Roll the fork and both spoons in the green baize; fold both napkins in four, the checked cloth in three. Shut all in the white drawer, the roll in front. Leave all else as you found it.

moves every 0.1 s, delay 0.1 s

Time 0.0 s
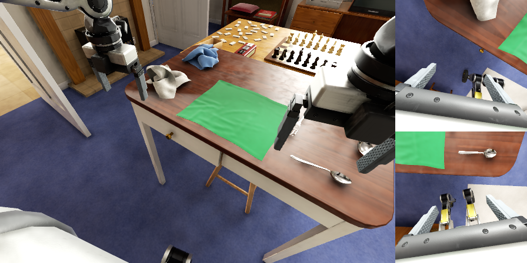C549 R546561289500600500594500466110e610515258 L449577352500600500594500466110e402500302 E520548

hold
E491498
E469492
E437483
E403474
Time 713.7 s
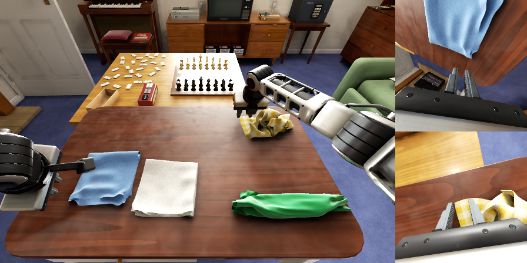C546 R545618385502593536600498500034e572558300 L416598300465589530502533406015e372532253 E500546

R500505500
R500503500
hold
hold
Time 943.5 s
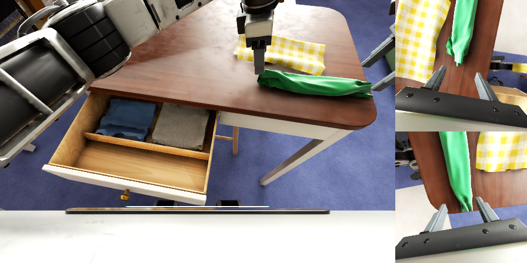C562 R607582331490599502514499599066e626525259 L541579341529595495480501402066e466540305 E500562

R508500502 L507500502
hold
R500500500500500500500
hold
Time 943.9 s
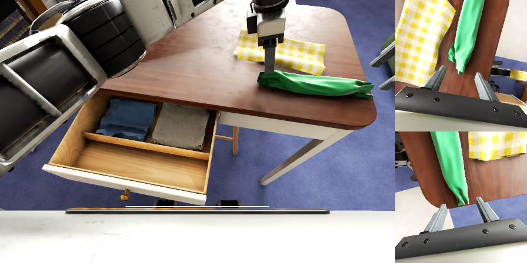C562 R610582331490599502517500599066e626525259 L544579341530595494483500401066e468540305 E500562

R499501500500500500494 L500501501500500500518
R499503500500500499500 L501504501500500501500
R500505500500500498500 L502507500501500502500
R500509501499500497500 L503512500501500503500
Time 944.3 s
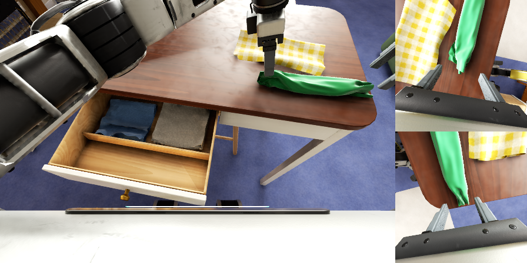C562 R610583331490600502517500599060e626525259 L544580342530595495483500401084e469540305 E500562

R499512501499500497500 L503517500501500504500
R499513501 L503518500501500504500
R500513500500500498500 L503516499
R500513500 L502515499500500501500
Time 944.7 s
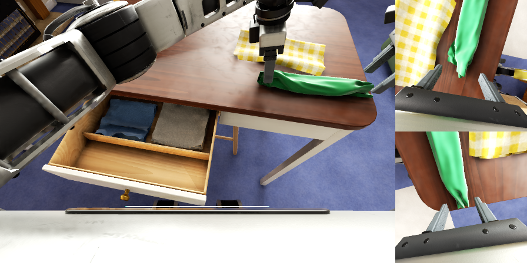C562 R609588332494600501517500599060e625526261 L545587342524597496483500401084e473541303 E500562

R500513500 L502515500
R501513500 L503514500
R500513500 L502513500
R500510500 L501511500
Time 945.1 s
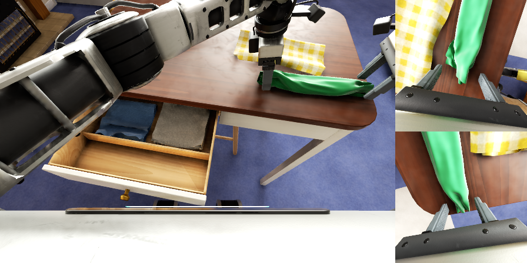C562 R610593332495600501517500599060e625527261 L546593341524597496483500401084e475542301 E500562

R500506500 L501507500
R500503500 L501503499
hold
L500500500
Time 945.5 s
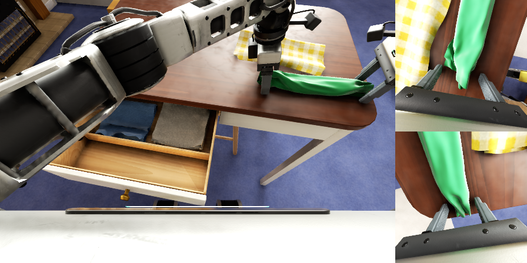C562 R609596332495600501517500599060e625528262 L547596341524597496483500402084e475544301 E500562

hold
R500500500500500500497 L500500500500500500497
hold
R500500500500500500497 L500500500500500500497
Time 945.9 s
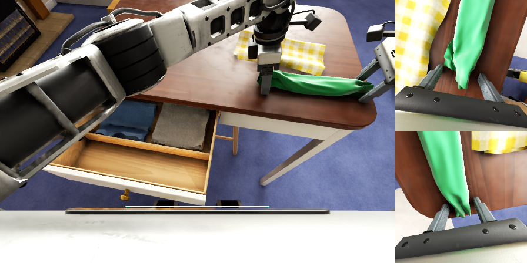C562 R609596332495600501517500599057e625528262 L547596341524597496483500401081e475544301 E500562

hold
R500500500500500500497 L500500500500500500497
hold
R500500500500500500497 L500500500500500500497
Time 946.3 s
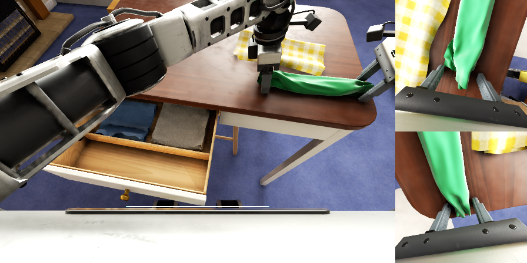C562 R609597332495600501517500599051e625528262 L547596341524597496483500401075e475544301 E500562

hold
R500500500500500500497 L500500500500500500497
hold
R500500500500500500497 L500500500500500500497
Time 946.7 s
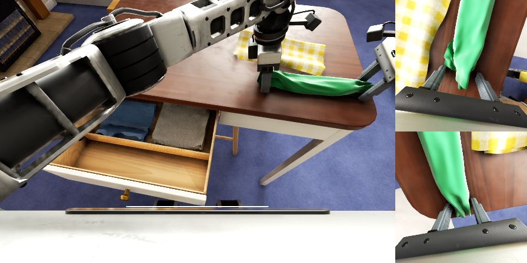C562 R609597332495600501517500599045e625528262 L547596341524597496483500401069e475544301 E500562

hold
R500500500500500500497 L500500500500500500497
hold
R500500500500500500497 L500500500500500500497
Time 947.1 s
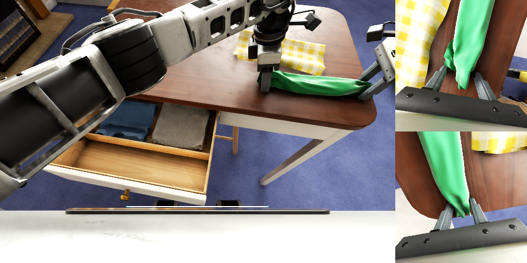C562 R609597332495600501517500599039e625528262 L547596341524597496483500401063e475544301 E500562

hold
R500500500500500500497 L500500500500500500497
hold
R500500500500500500497 L500500500500500500497
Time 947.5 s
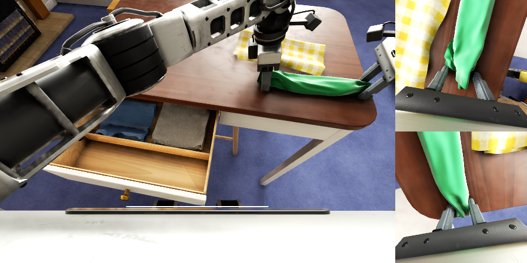C562 R609597332495600501517500599033e625528262 L547596341524597496483500401057e475544301 E500562

hold
R500500500500500500497 L500500500500500500497
hold
R500500500500500500497 L500500500500500500497
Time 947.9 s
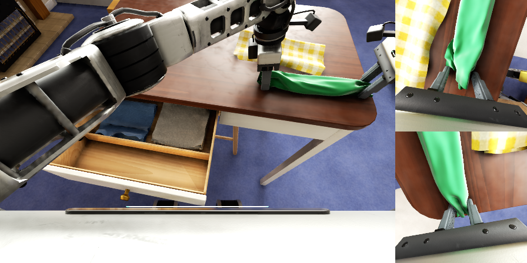C562 R609597332495600501517500599027e625528262 L547596341524597496483500401051e475544301 E500562

hold
R500500500500500500497 L500500500500500500497
hold
R500500500500500500497 L500500500500500500497
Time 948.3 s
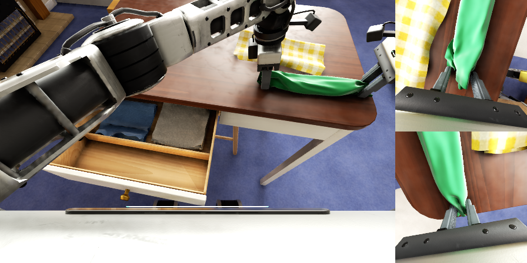C562 R609597332495600501517500599021e625528262 L547596341524597496483500401045e475544301 E500562

hold
R500500500500500500497 L500500500500500500497
hold
R500500500500500500497 L500500500500500500497
